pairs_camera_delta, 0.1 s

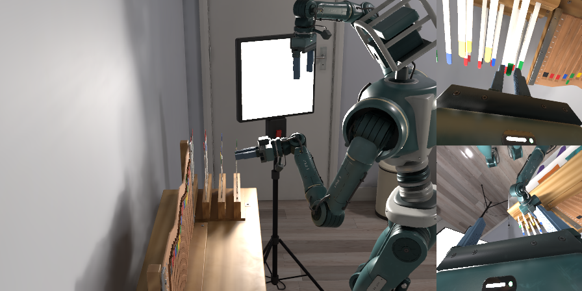R 288 -248 1862, 3 94 35, -49 31 -81, 110. L 71 33 1930, -98 19 8, -1 35 -94, 21. Base. Camera 849, -3 -94 -35

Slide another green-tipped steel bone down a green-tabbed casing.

R: position x=+0 y=+0 z=+0 | L: position x=+0 y=+0 z=+0 grip=-21 | base forward=+0 left=+0 turn_left=+0.0
